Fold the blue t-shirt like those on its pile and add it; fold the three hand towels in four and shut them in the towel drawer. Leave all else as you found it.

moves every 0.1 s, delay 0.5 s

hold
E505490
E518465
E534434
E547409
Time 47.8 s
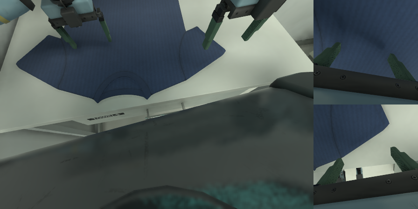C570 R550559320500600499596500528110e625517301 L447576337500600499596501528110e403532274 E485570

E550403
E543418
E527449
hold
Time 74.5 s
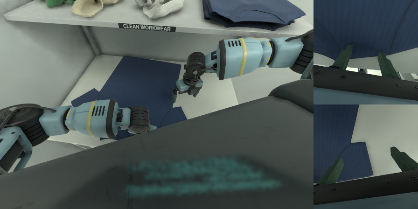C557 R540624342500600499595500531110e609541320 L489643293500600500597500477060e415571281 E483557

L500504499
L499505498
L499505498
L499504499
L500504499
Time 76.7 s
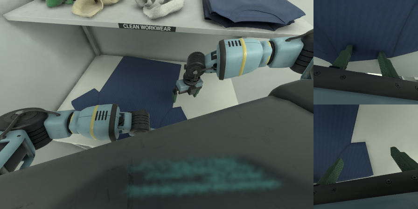C557 R540624342500600499595500531110e609541320 L489648292500600500597500477060e415575279 E483557

L500503500499500500490
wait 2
L500502500500500500492
hold
L500503499500500499492
hold
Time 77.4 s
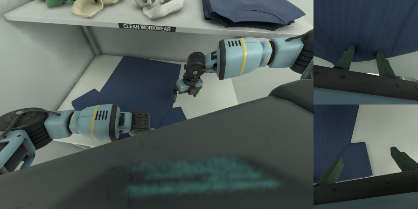C557 R540624342500600499595500531110e609541320 L489648292500600500597500477051e415575280 E483557

L500502499500500500491
hold
L501503500500500500493
hold
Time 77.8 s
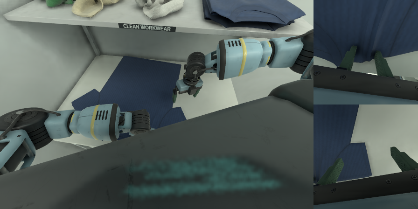C557 R540624342500600499595500531110e609541320 L489648292500600500597500477037e415575280 E483557

L500502499499500499490
L500502499499500499490
L500503499500500500496
hold
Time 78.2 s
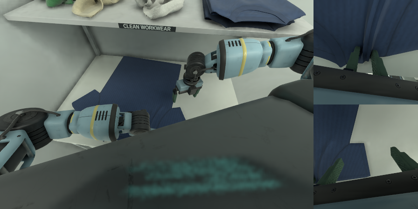C557 R540624342500600499595500531110e609541320 L489648292500600501597501477021e415575279 E483557

hold
hold
L501502499
hold
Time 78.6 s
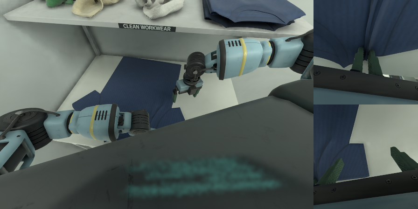C557 R540624342500600499595500531110e609541320 L489648292500600500597500477009e415575279 E483557

hold
L500503500
hold
hold
L500502499
hold
L500503500
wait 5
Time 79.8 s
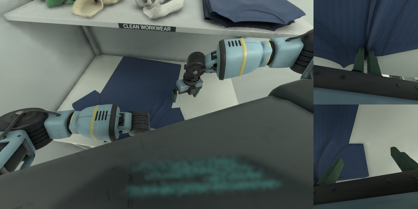C557 R540624342500600499595500531110e609541320 L489648292500600501597500477009e415575279 E483557

L500502499
hold
hold
L500503500
hold
hold
hold
L500502499
hold
L500503500
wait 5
L500502499
hold
hold
L500503500
hold
hold
hold
L500502499
hold
L500503500
hold
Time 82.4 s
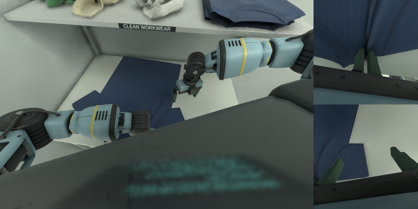C557 R540624342500600499595500531110e609541320 L489648292500600500597500477009e415575279 E483557

hold
hold
hold
hold
L500502499
hold
L500503500
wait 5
L500499500
L499497499
L498494499
L498491499500501500497
L498489498
L497487498
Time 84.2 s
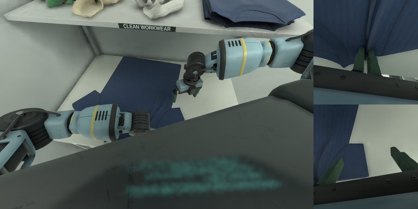C557 R540624342500600499595500531110e609541320 L489647292500600500597500477008e415575279 E483557

L497485498499501500500
L496483498
L496482498
L495482498500501500500
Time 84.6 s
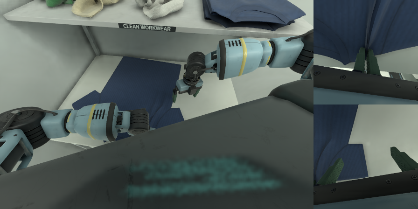C557 R540624342500600499595500531110e609541320 L489645292500600501597500476006e414573279 E483557

L494481499500502500500
L493480498499503500500
L492479498500503500500e491484501
L491478498500503500500
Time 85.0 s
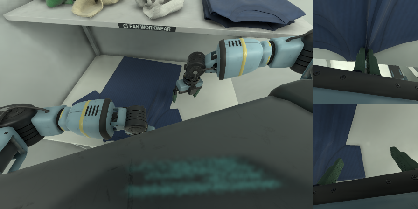C557 R540624342500600499595500531110e609541320 L487637291500600500597500475006e412570280 E483557

L489478498499504500500
L489477498500504500500
L488477499500504500500
L487477499500504500500
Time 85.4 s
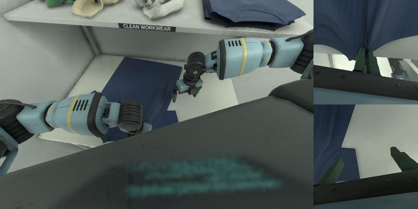C557 R540624342500600499595500531110e609541320 L484629290500600500596500472006e409566280 E483557

L486477498500504500500
L485477498500504500500
L484477499499504500500
L484477499499503501500
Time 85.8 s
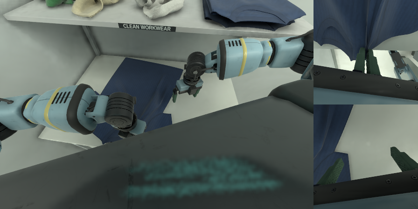C557 R540624342500600499595500531110e609541320 L479617289500600500594500466006e402557279 E483557

L483479499500503501500
L483480499500504500500e485484488
L482480499500504500500e485484487
L482480499500504500500
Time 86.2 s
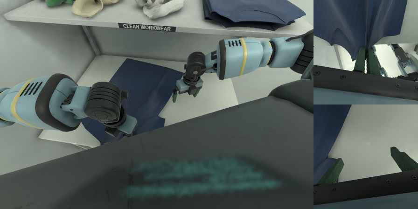C557 R540624342500600499595500531110e609541320 L472607289501600500592499460006e396551275 E483557

L482482499500503500500
L483483500500503500500
L483484500500503500500
L483485500500503500500
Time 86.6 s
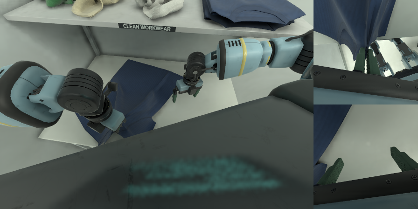C557 R539624342500600499595500531110e609541320 L464598289500600500590500455006e389544270 E483557

L484487500500503501500
L486488500
L487489500499502500500
L488491500499502500500
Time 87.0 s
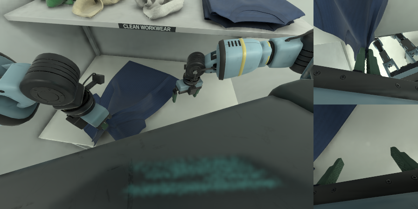C557 R540625342500600499595500531110e609541320 L458591288500600500587500452006e385541266 E483557

L489492500500502500500
L491493500
L493494500500501500500
L494496500
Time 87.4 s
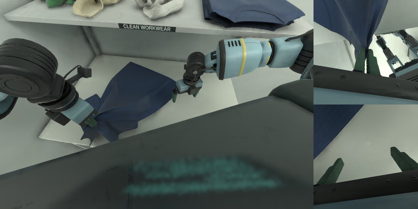C557 R540625342500600499595500531110e609541320 L450585288500600499585500448006e379537259 E483557

L497498500500501500500
hold
hold
L500500500 E500499
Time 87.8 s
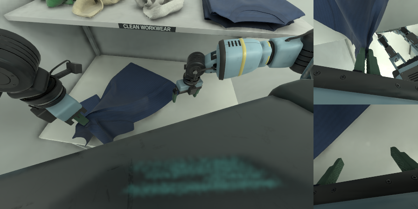C557 R540625342500600499595500531110e609541320 L446581288500600499584500446006e377536256 E483557

E500486
E500466
E500453
E500458
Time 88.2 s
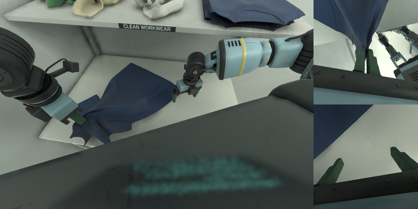C557 R540625342500600499595500531110e609541320 L445581288500600499584500445006e377536255 E483557

hold
hold
hold
hold
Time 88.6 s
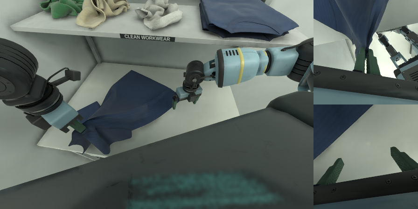C552 R540626341500600499595500531110e609542319 L445582287500600499584500445006e377538254 E483553

hold
hold
hold
hold
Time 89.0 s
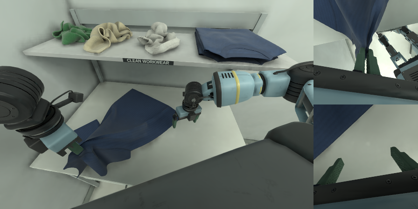C546 R540628339500600499595500531110e609544317 L445584286500600499584500445006e377540252 E483546

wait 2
R499500503500502500500
R498500507500505500495
R496501510500507500500
R496502513500509500495
R495502516500511500500
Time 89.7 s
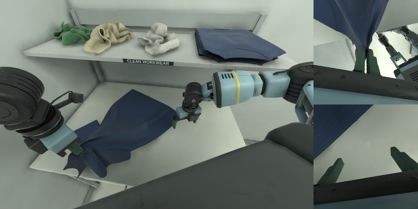C545 R540628339500600499595500531110e609544317 L445584286500600499584500445006e377540252 E483546

R494503519500512500495
R492504522501514500500
R492505524501516500494
R491506526501517500500
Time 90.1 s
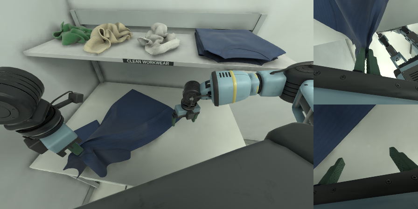C545 R538628343500600499598500521101e607545319 L445584286500600499584500445006e377540252 E483546

R490507529501518500493
R490508531500518500500
R500500501500500500500
hold
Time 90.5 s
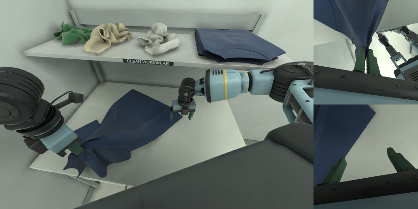C545 R535630352500600499600500499090e601547322 L445584286500600499584500445006e376540253 E483546

hold
hold
hold
hold
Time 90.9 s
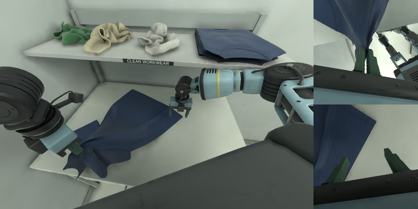C545 R534631357500600499599500490083e598548323 L445584286500600499584500445006e376540252 E483546

hold
hold
Re502507499
Re505515497
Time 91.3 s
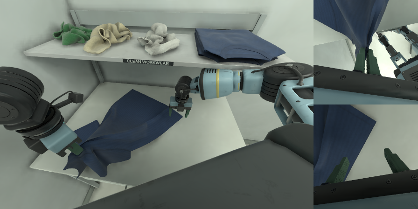C545 R534632357500600499599500490083e598548323 L445584286500600500584500445006e376540252 E483546

Re506520496
Re505520496
Re504520495
R501500500e503520495 L500499500
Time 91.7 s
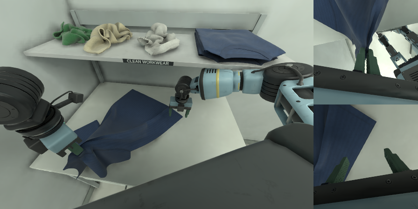C545 R533631357500600500599500490083e598549323 L445584286500600499584500445006e377540252 E483546

Re502520495
Re501520495
Re500519495
R500500500501500499500e498520494
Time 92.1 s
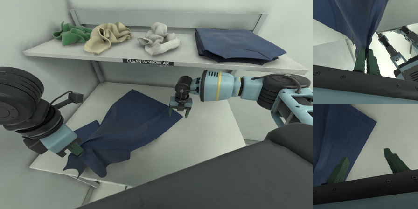C545 R533631356500600499600500490083e600557321 L445584285500600499584500445006e377540252 E483546

Re498520494
Re498515495
hold
hold
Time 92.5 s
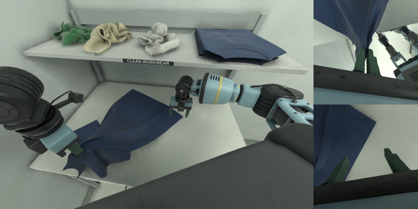C545 R534631357500600499600500490083e601564319 L445584285500600499584500445006e377540252 E483546

hold
hold
hold
R499501503500503500500
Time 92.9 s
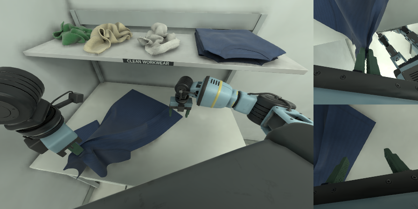C545 R534632357500600500599500490083e600573316 L445584286500600499584500445006e377540252 E483546

R498503506500506500496
R497505510500509500500
R496507513500511500494
R494509517500514501500
R493511521501516501497
R492512524501517500500
